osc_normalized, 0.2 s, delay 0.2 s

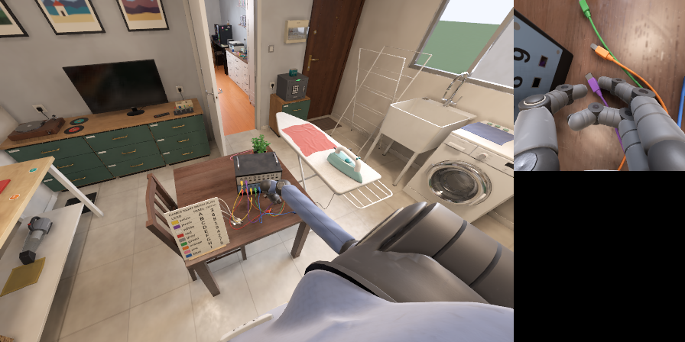R 689 -561 766, 16 -43 -89, -97 11 -23, 0, tips 0 -32 170, 15 7 177, -15 -25 119. Base. Camera 124 -52 1737, 61 -39 -69, -54 -84 0

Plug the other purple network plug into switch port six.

[-0.002, 0.002, -0.010, 0.000, 0.000, 0.000, 0.98, 0.000, 0.000, 0.000, 0.000, -0.005, -0.014, 0.000, 0.000, 0.000, 0.000, 0.000, 0.000]
